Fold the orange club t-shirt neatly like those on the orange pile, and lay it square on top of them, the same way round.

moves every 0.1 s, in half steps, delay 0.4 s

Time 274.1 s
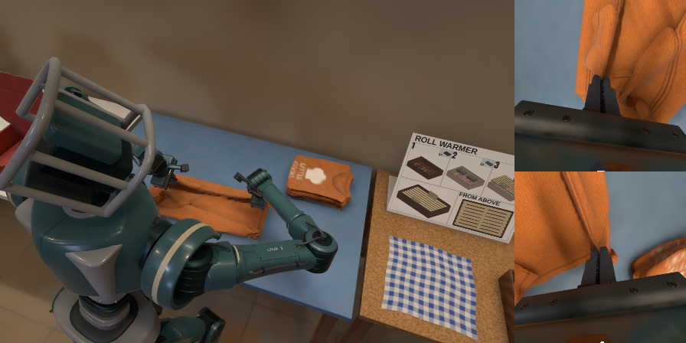C547 R519744442513591538527460588002e545682354 L433741458513591538474540412003e364661467

R489508492504500500500 L497510494504500497500e507506499
R489508494 L498508495504500497500e506500501
R492506494503500499500 L498506495e504504500
R495504497 L499504497502500501500
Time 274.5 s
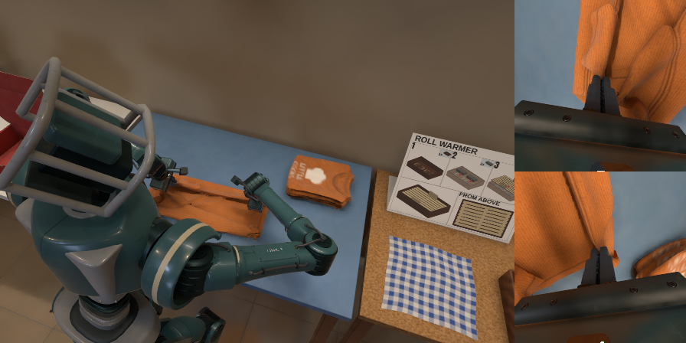C547 R517745440514590541526457586002e544684353 L433743457514590541474543414003e365662468

hold
hold
hold
R501502498 L499502497
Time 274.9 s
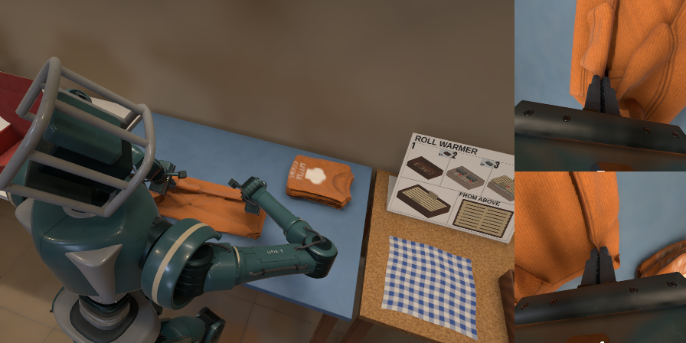C547 R514747439514589543526455585002e544685352 L432745456515589542474545414003e366663468

R501504498 L498504495
R502504496 L498506495
R501504498500500500512 L497504496500500500511
hold
R498500499
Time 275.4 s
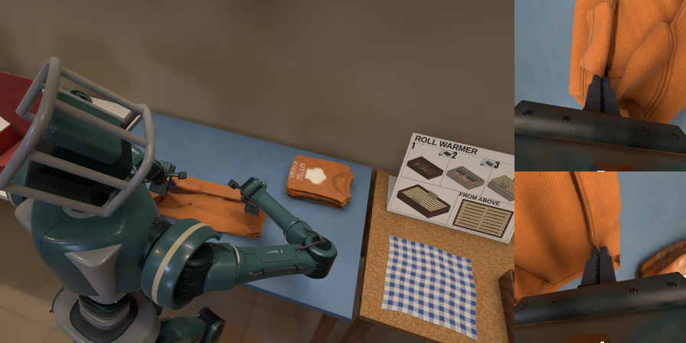C547 R515747439514589543526455585002e544685352 L432745456515589543474545415003e366664468

L500502500
R500498500 L501500498
R499490497 L500492496
R499480493500500500504 L498480495500500500504
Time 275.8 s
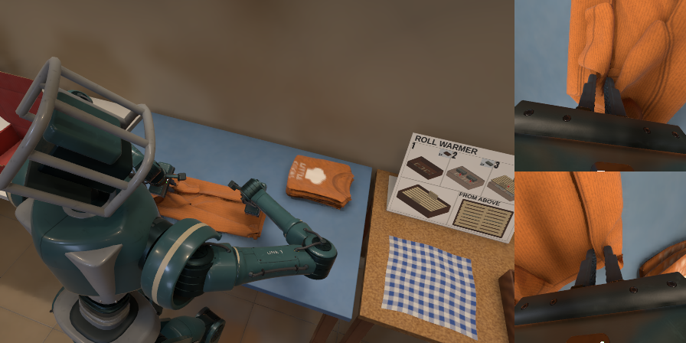C547 R515748439514589543526455585014e544686352 L432746455515589543474545415014e366665468

R497470489 L496468491
R496460486 L494460486
R496452486 L494454486
R498450490 L496452491
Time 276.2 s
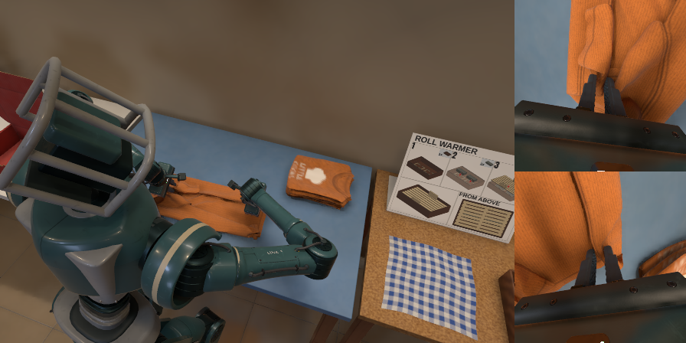C547 R514747438514589543526455585014e544685351 L432745454515589543474545414015e366664468

R498468495 L498470495
L499490497500500500503
R500500500 L500500500
hold
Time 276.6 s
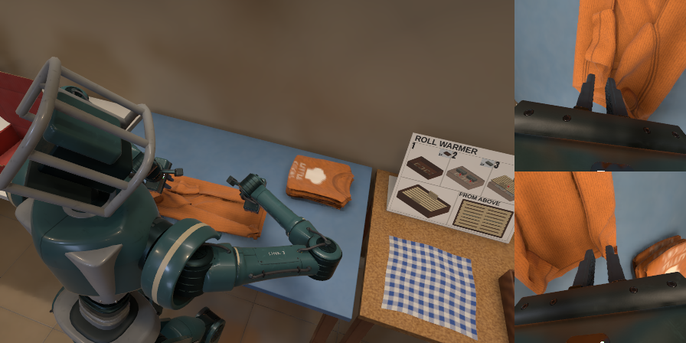C547 R514738436514589543526455585018e546682349 L431736452515589543474545415018e365661468

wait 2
B500498500
B501493502
B502487504
B503480506
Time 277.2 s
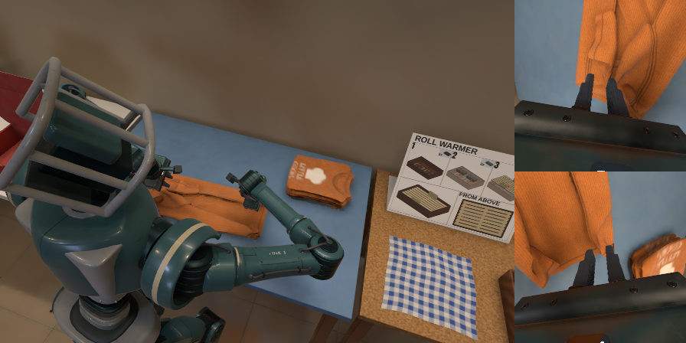C547 R513735435514589543526455585018e547680349 L430733451515589543474545415021e364659467

B504474507
B505470508
B505467509
B505465510
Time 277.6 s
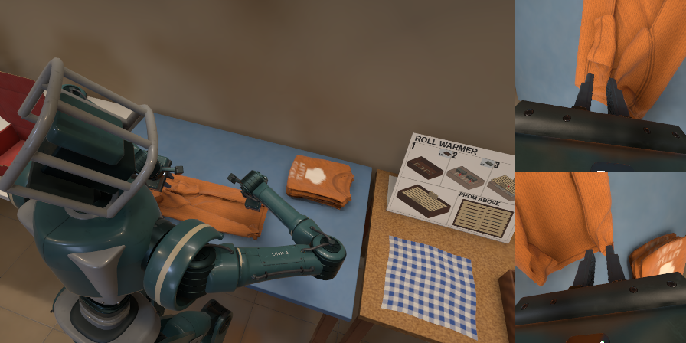C547 R515735435514589543525455586018e549680349 L432733450515589543475545414021e366659466

B505465510
B505467509
B505470508
B504474507
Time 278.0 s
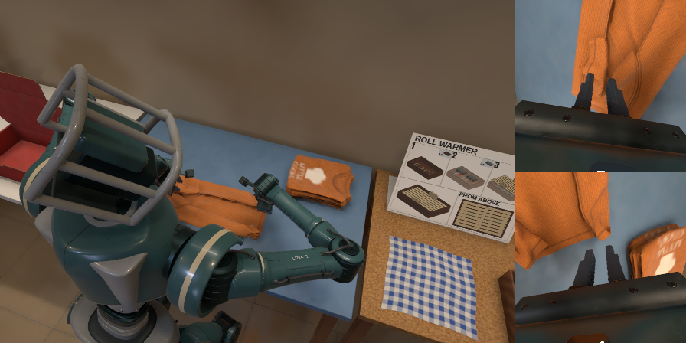C547 R525735432513589543523455586018e560680347 L441733446514589543477545414021e374659460

B503480506
B502487504
B501493502
hold
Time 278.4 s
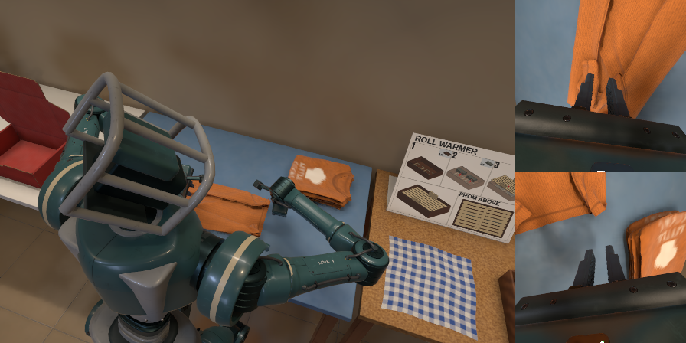C547 R536735430512589544521455587018e574680345 L452733441512589544479545413021e385659454

hold
R495498493497494496503 L509498505496494498500
R492496485496486495504 L518498509495488497503
R489496478494482494500 L526498511493484496503
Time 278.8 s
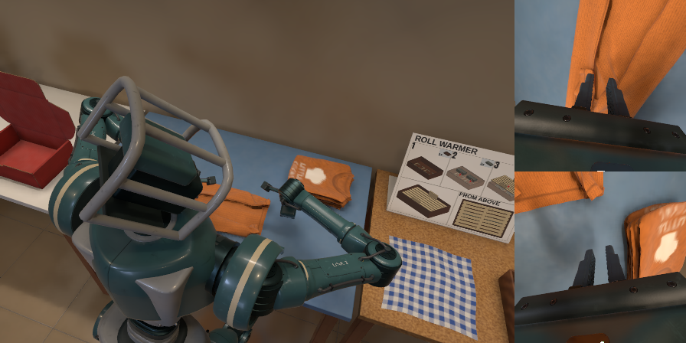C547 R541735429511589544520455587018e580680345 L457733439512589544480545413021e389659451

R488496476495480493500 L527498512492482494503
R486496475493478492500 L531496514490480493500
R485496474491476491504 L534498513490478493500
R483498473490474490500 L538498513490476493500
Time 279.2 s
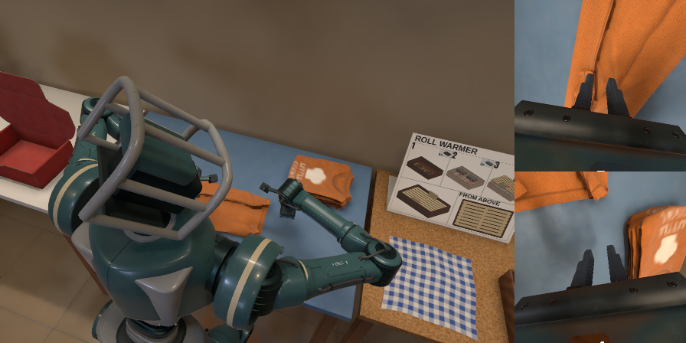C547 R540734427511590543515456589022e580680345 L459733440511590542484544411022e391659451

R481498472490472490503 L541498513489474492504
R480498474490470490500 L543498514487474491500
R482498474490468488500 L544498512487474491503
R479498475490468488500 L547500509489472492500
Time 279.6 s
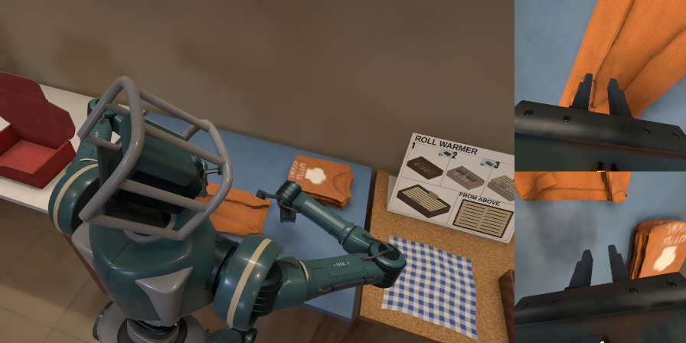C547 R537734422510591540498460592026e581678343 L465732443509592538500538408025e395659452

R479500475490468490505 L548500507487470491500
R479500480488468489500 L549500506487470491500
R480500482489468487503 L550500504487470491506
R481500485490466490500 L552500500489468492500e547502498
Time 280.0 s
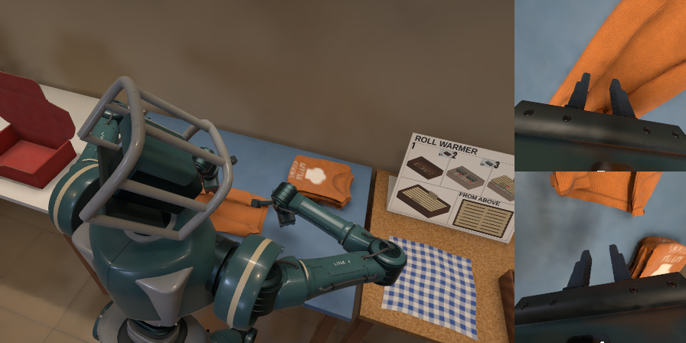C547 R533733416509593535475468591029e581676344 L474732446508595531520529406032e401661452

R482502488491466491504 L550502499491468495503e550506495
R481502490490466493500 L551502498493468496500e551512493
R478504490492466494504 L551506498493466496503e552512491
R478508490491466495500 L552506496493466496500
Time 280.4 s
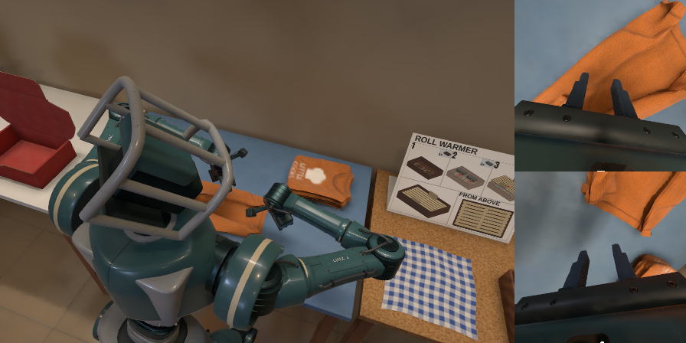C547 R528733412509595529452478585037e580675347 L485732447508597524542519411038e409664452

R477506492491466495503 L554506497494468494503
R478506495492468494500 L553508494494470494500
R479508498494470494503 L550508495493470496503
R480510499493472496500 L549508492493470496500
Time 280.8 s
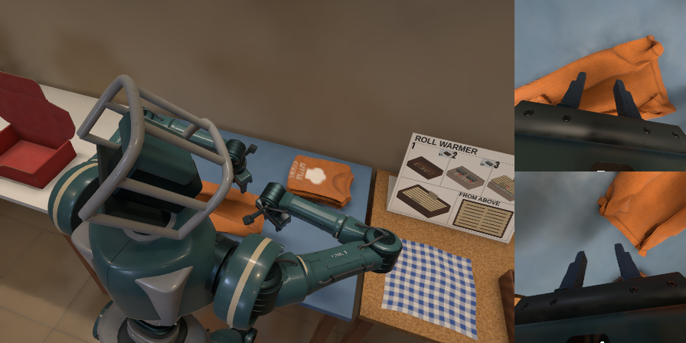C547 R524734410508596525431487571045e579673350 L495733447505598520563512423044e420666451

R480510499493474496503 L548510491493472496500
R482510500494476494500 L546510490496474495500
R482508500496476495500 L543508491496474495504
R486508501495480497500 L541508490495476497500
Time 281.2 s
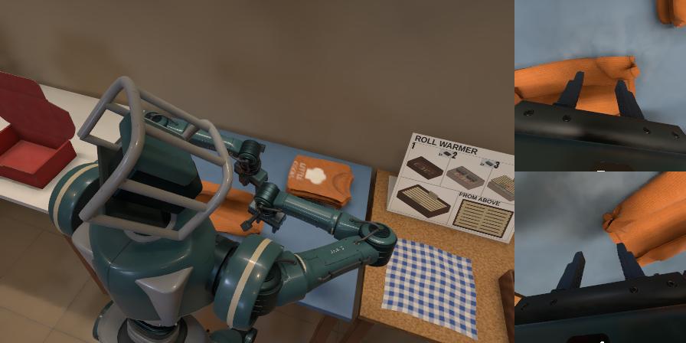C547 R519735408507597521416494553051e578673354 L506734446504599516579507439050e431668448

R487506502496484498500 L540508489495480497500
R493504501498490499500 L535508489496482498500
L527506492496484498500
L516504495499490497500
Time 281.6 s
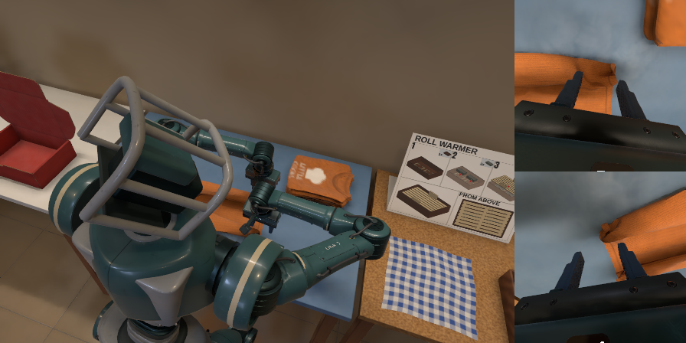C547 R516737408506598518407499537054e575674359 L516736444503599513590503456054e440671444

hold
hold
hold
L500500500
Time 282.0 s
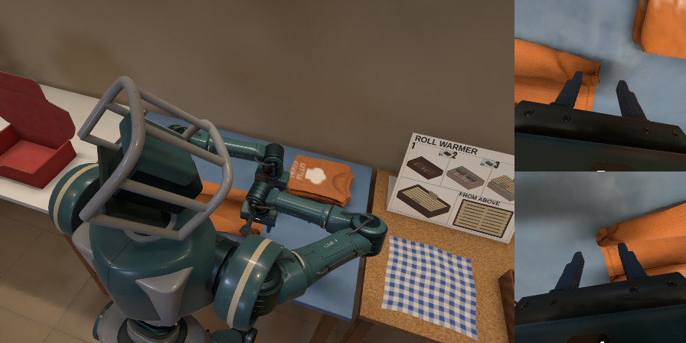C547 R514738408506598517404501529054e574674361 L524738442503599510595500469054e448673439

hold
R502504501499500502500 L498502499499500502500
R502508501500500504500 L496506498499500506500
R504512500501500507494 L495512497497500510494
R504516500502500510500 L494518494496500512500
